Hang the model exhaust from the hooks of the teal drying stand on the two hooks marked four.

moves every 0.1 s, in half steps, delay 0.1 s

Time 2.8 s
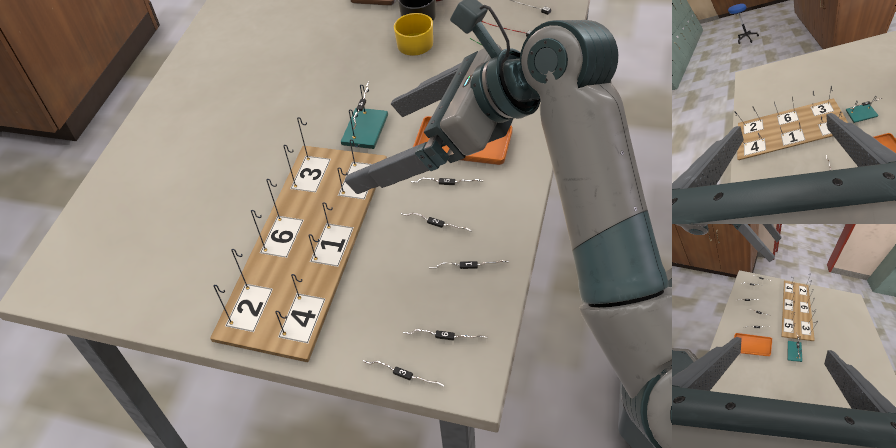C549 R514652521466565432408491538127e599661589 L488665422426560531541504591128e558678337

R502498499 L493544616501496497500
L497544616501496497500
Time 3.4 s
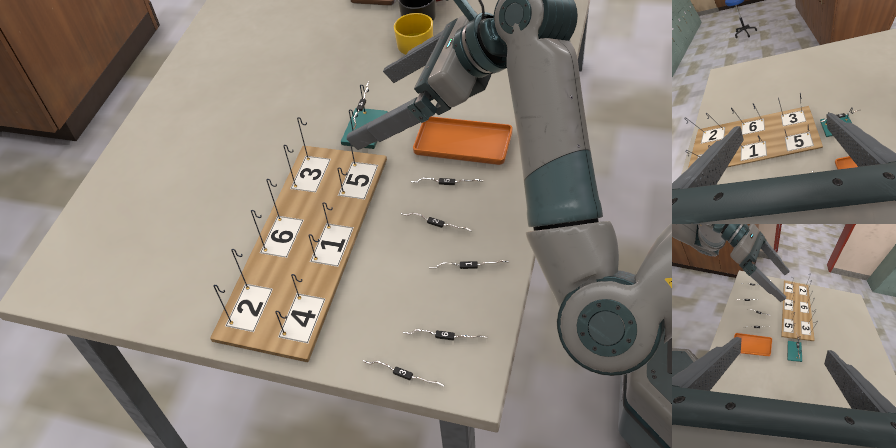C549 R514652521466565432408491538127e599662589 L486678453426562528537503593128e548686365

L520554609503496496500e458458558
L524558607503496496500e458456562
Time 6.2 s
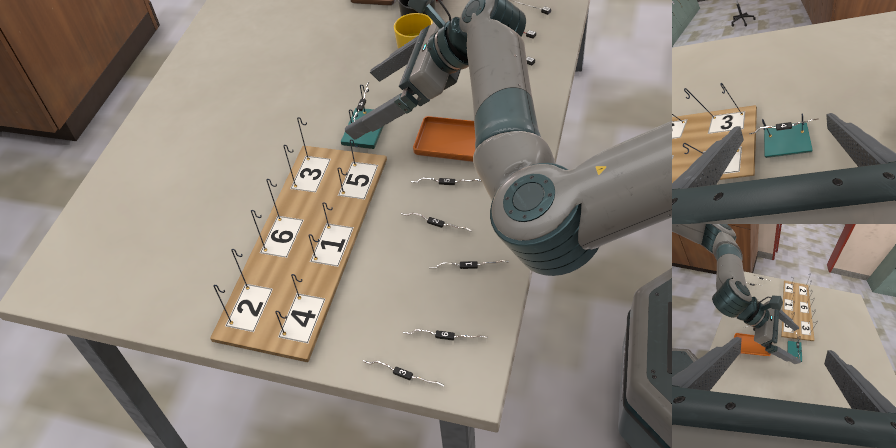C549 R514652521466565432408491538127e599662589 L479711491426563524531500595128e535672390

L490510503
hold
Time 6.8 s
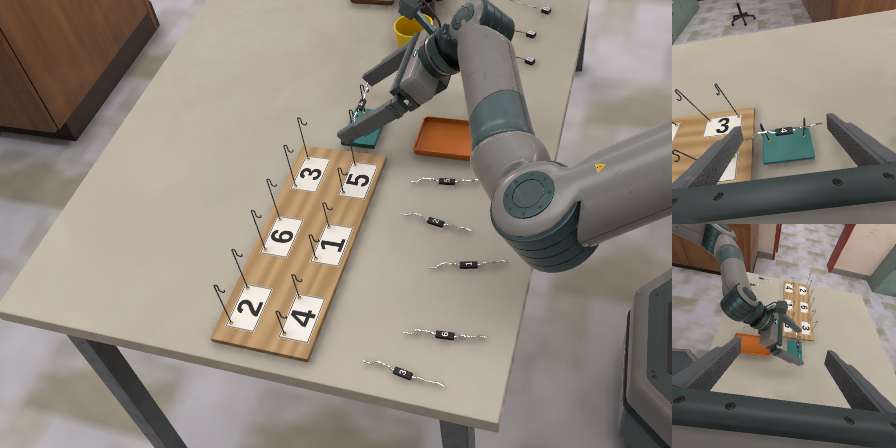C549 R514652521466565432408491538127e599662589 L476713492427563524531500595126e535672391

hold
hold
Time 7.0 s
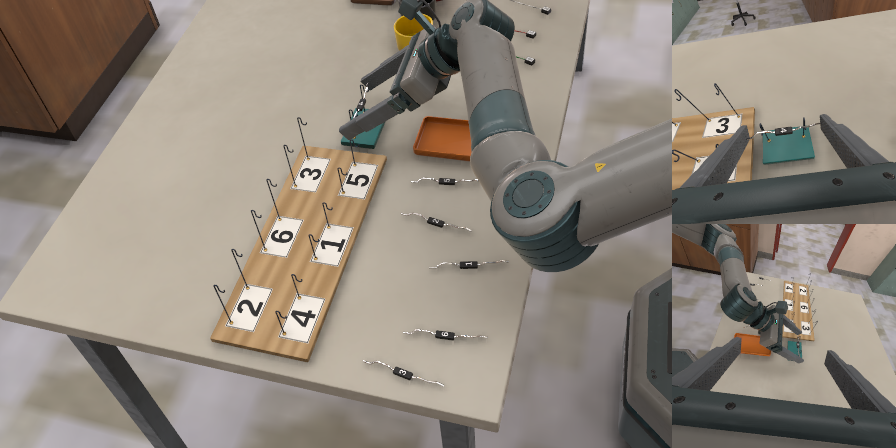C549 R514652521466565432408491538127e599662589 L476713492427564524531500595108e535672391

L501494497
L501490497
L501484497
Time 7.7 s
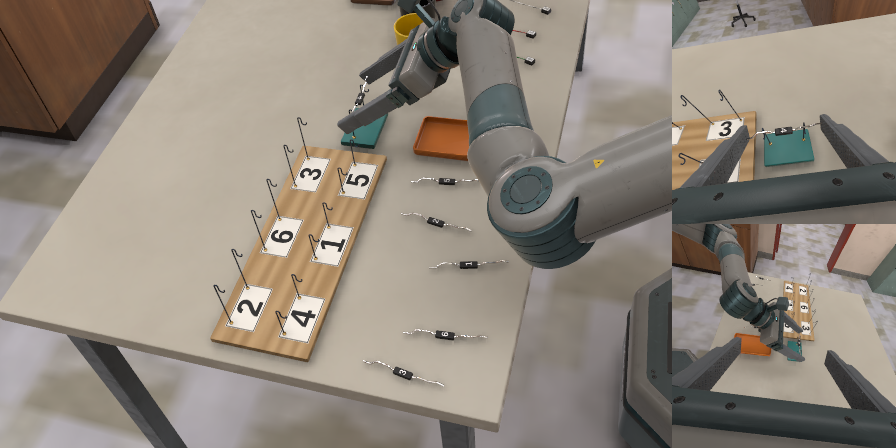C549 R514652521466565432408491538127e599662589 L476709492426563524531500595108e534670391

L501458497
L502472499
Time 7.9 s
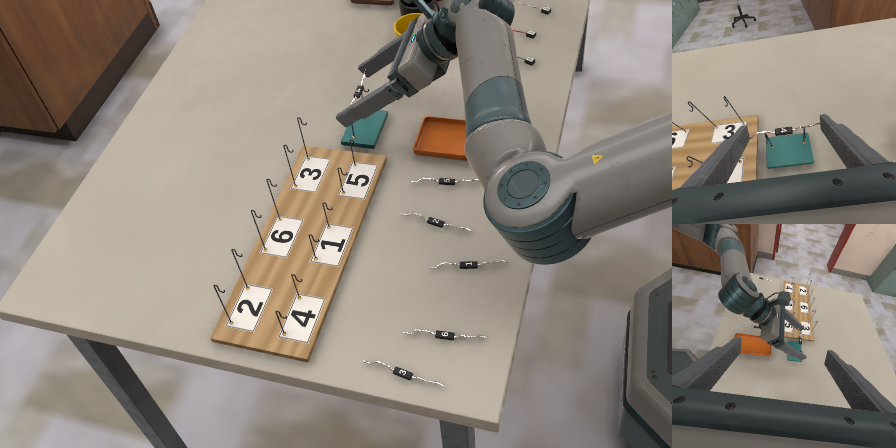C549 R514652521466565432408491538127e599662589 L476704492427563524531500595108e532667391

hold
L502494499
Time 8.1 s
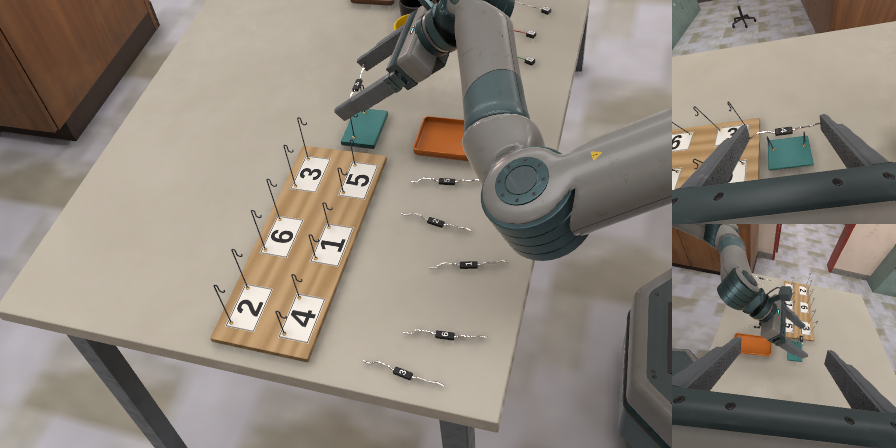C549 R514652521466565432408491538127e599662589 L476702492427564524531500595108e532666391

hold
hold
L499492489
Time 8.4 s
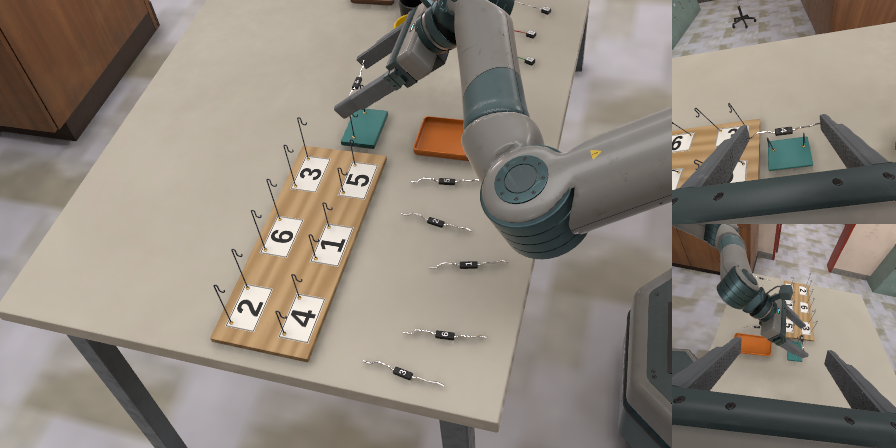C549 R514652521466565432408491538127e599662589 L476702492427564524531500595108e532666392

L497484477
L489478454
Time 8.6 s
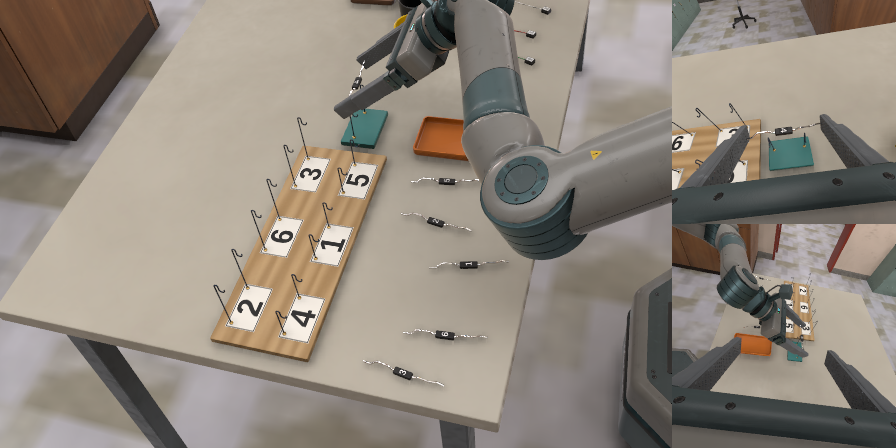C549 R514652521466565432408491538127e599662589 L476701491427563524531500595108e532666390

L482474430
L475474405e503478411
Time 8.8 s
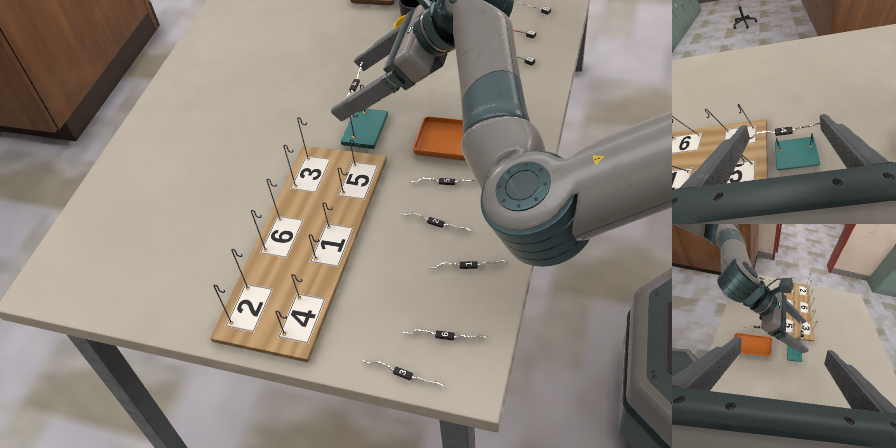C549 R514652521466565432408491538127e599662589 L475700487427563524531500595108e532665388

L471478387e508474394
L468484377500502500500
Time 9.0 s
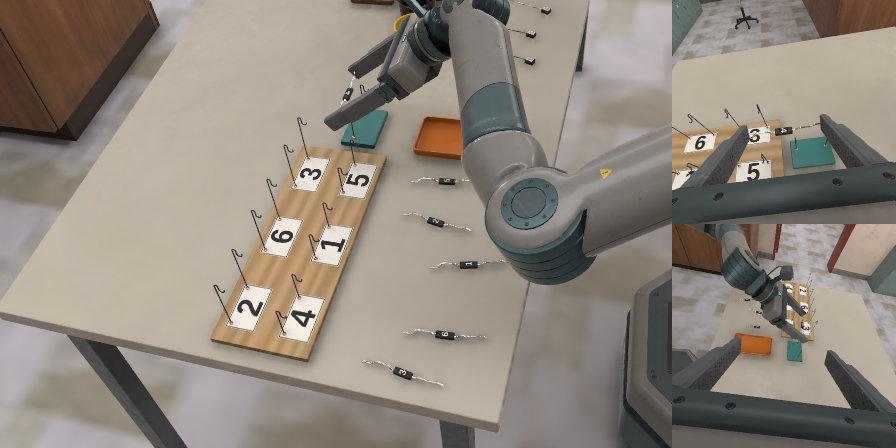C549 R514652521466565432408491538127e599662589 L472697476426563524531500595108e532662376

L468488377
L467492375
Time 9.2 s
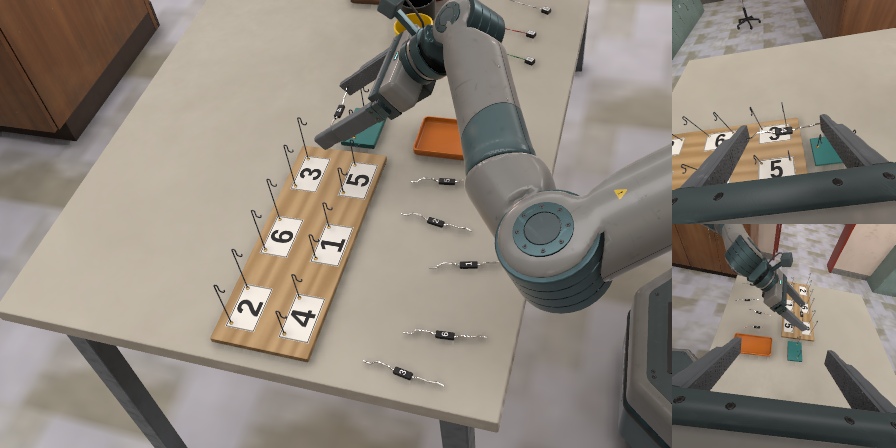C549 R514652521466565432408491538127e599662589 L469696468427563525532500595108e533661370

L467494375
L467498375e537476397
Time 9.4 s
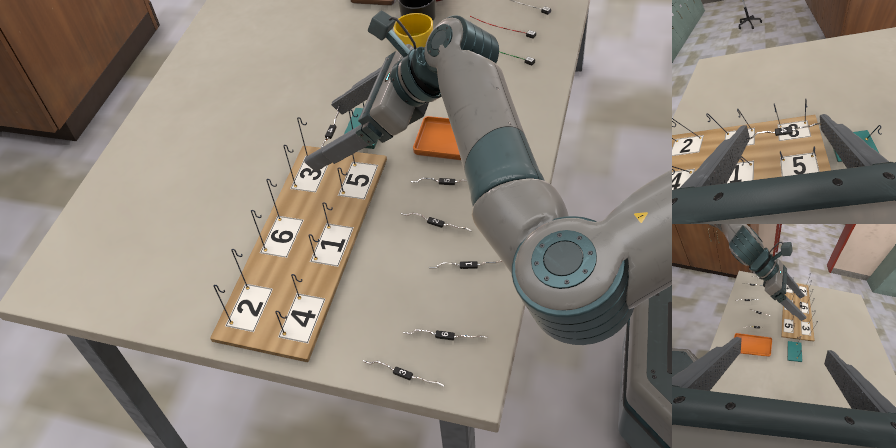C549 R514652521466565432408491538127e599662589 L466696457427563525532500595108e536659360

L469500374e540474403
L469504374e542474408
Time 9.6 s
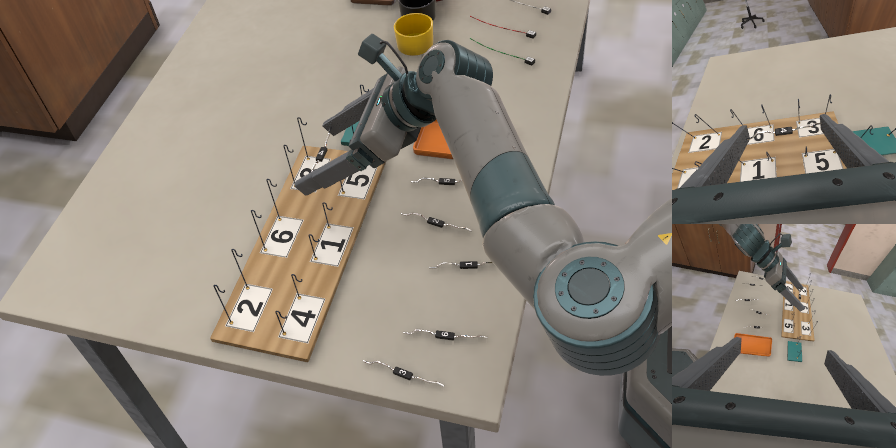C549 R514652521466565432408491538127e599662589 L462696443427563525532500595108e541656346

L469508374
L468512377
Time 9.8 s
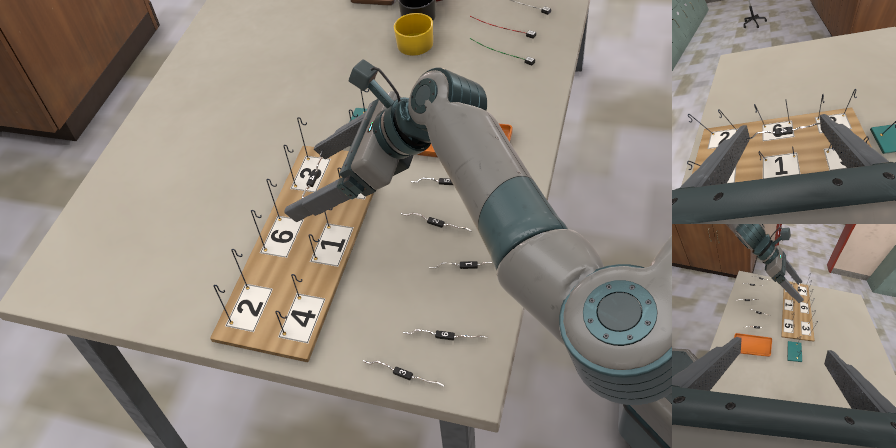C549 R514652521466565432408491538127e599662589 L459696432427563525532500595108e545654338

L469516379
L470522385500500500500
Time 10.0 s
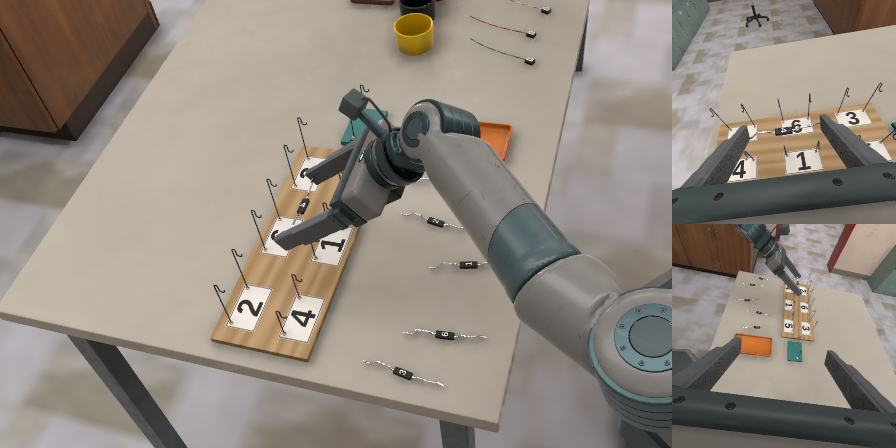C549 R514652521466565432408491538127e599662589 L456698421427564525532500595108e549653331

L473526397e537482449
L479530416e527490466
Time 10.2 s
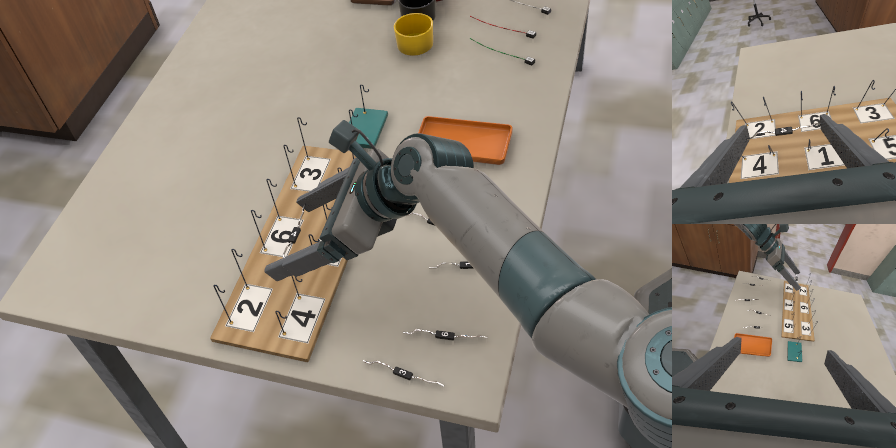C549 R514652521466565432408491538127e599662589 L453701411427564525532500595108e553652326

L485530436
L490528458
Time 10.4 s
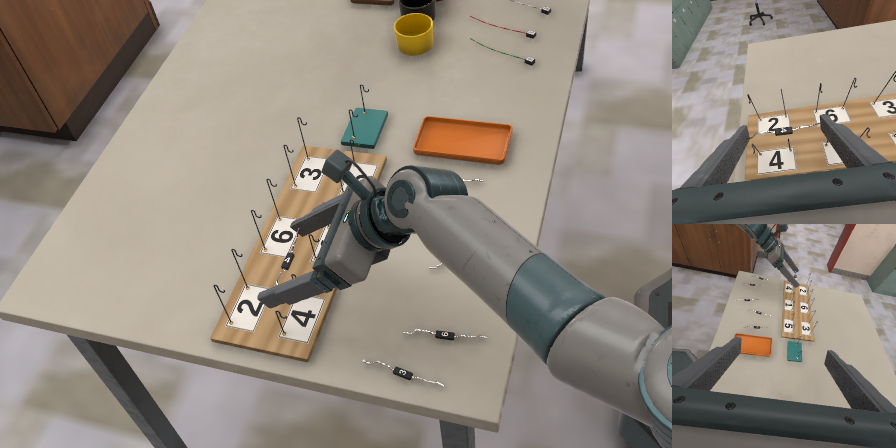C549 R514652521466565432408491538127e599662589 L452703406427564525532500595108e555651324

L494522476
L499512489
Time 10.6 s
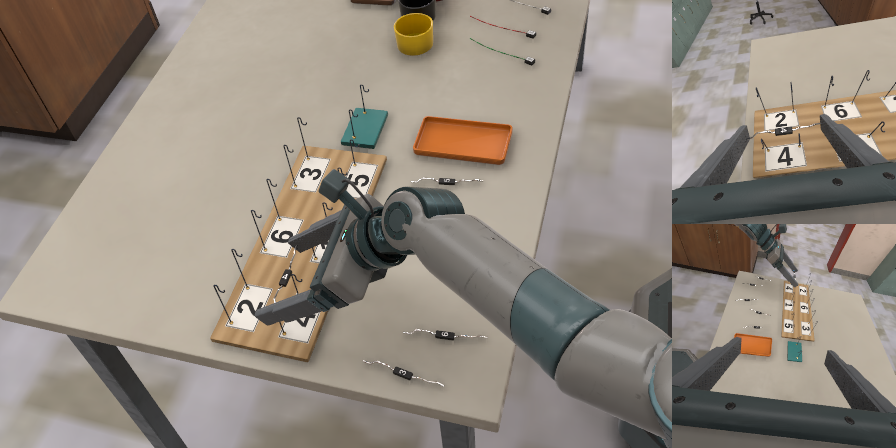C549 R514652521466565432408491538127e599662589 L450706402427564525532500595108e557651322

hold
hold
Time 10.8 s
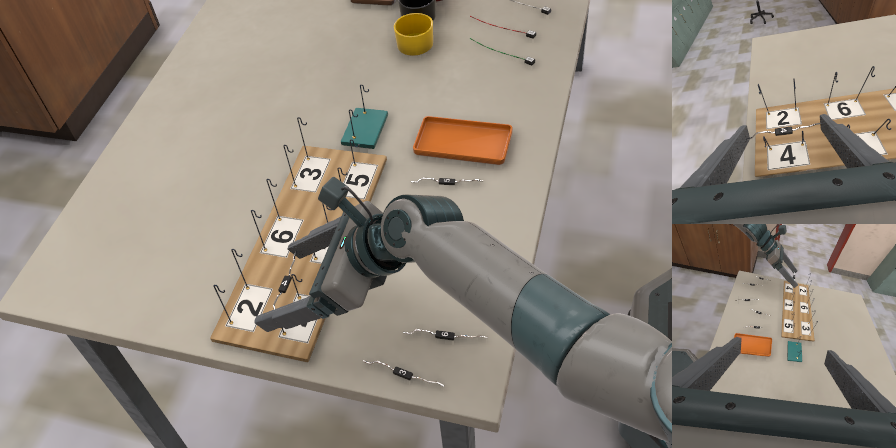C549 R514652521466565432408491538127e599662589 L450707401427564525532500595108e557652322

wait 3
L502496504500502500500
hold
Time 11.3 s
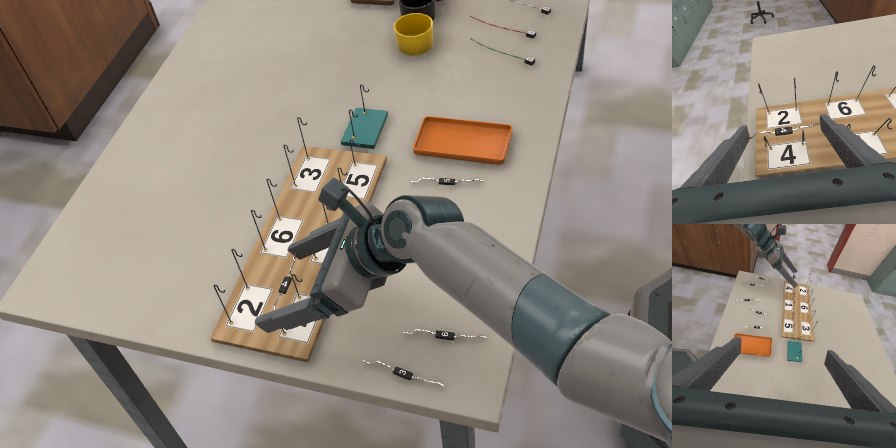C549 R514652521466565432408491538127e599662589 L450707401427564525532500595108e557652322

hold
L503498501
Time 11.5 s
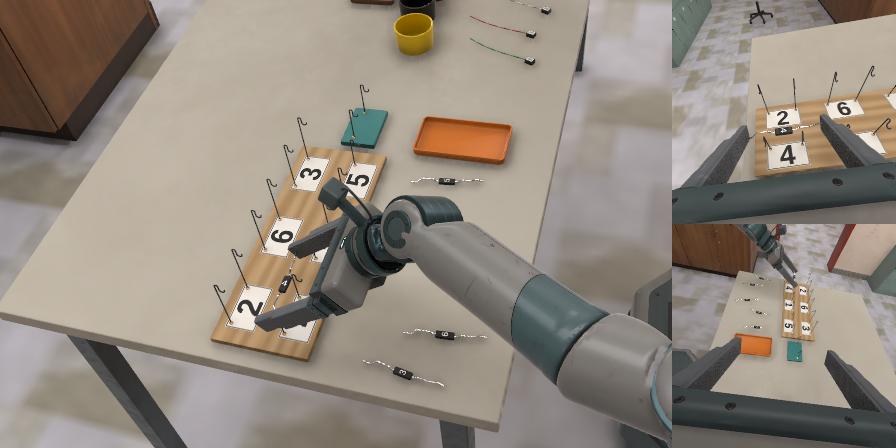C549 R514652521466565432408491538127e599662589 L450707402427564526533500594108e557652322

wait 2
L505502497
L506506495
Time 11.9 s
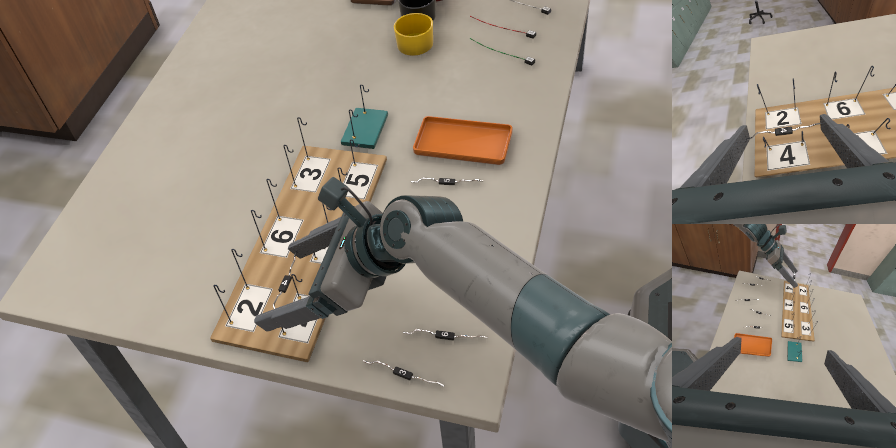C549 R514652521466565432408491538127e599662589 L450707402427564526533500594108e557652322

L506516495
L506522495500498500500
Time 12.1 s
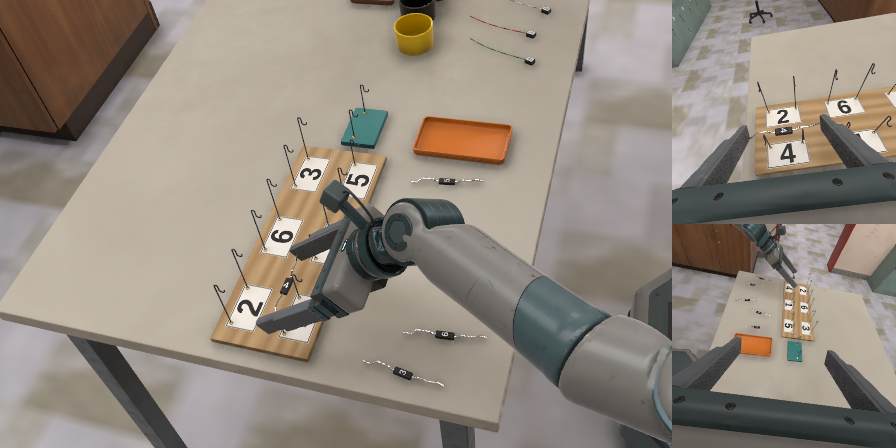C549 R514652521466565432408491538127e599662589 L451708401427564526533500594108e557652322

L505524497
L504522500
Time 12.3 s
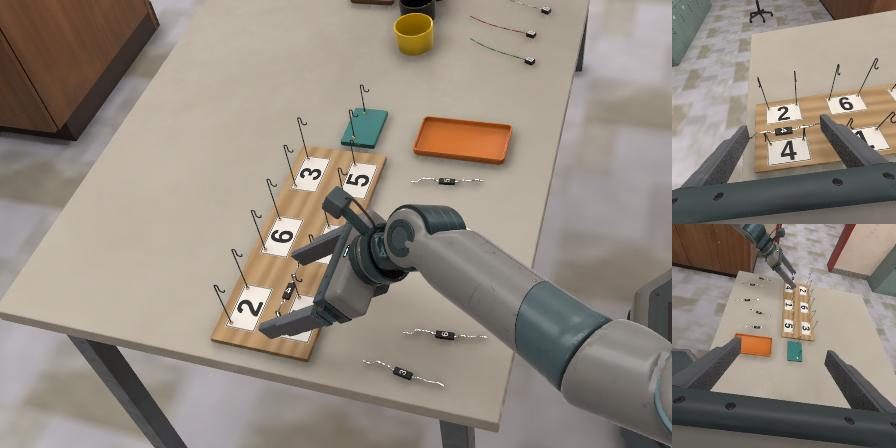C549 R514652521466565432408491538127e599662589 L451710400427564525532500595108e558653322

L503518501
L503514501
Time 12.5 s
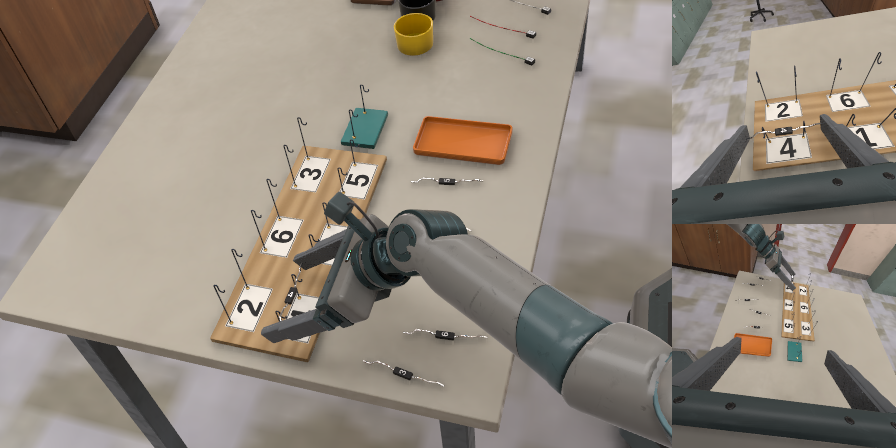C549 R514652521466565432408491538127e599662589 L451712400427564525532500595108e558654322

L502508499
L502506499
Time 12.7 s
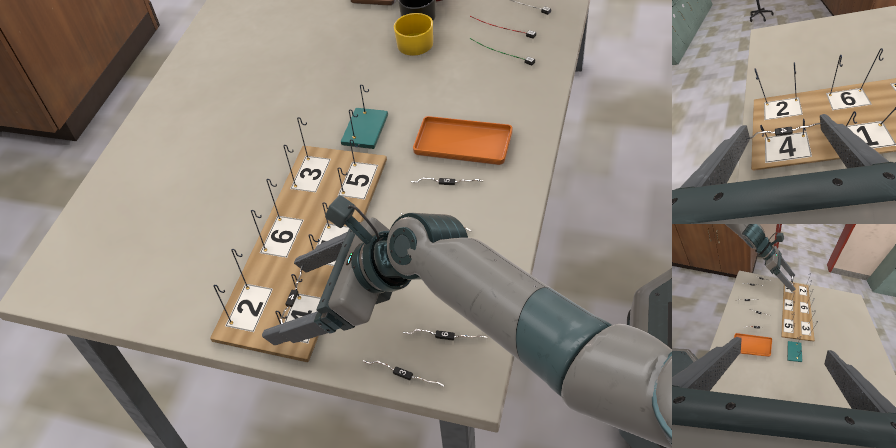C549 R514652521466565432408491538127e599662589 L451714400427564525532500595108e558655322

hold
hold
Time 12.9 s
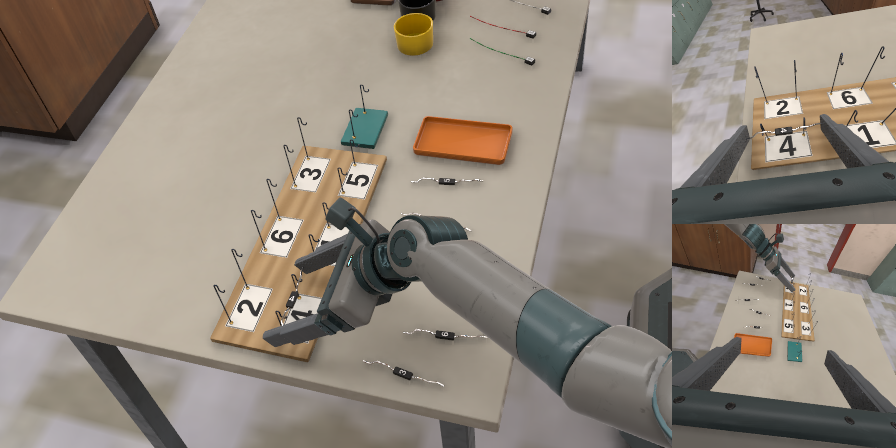C549 R514652521466565432408491538127e599662589 L451714400427564525532500595108e558655322

hold
L503498501498500501520
hold
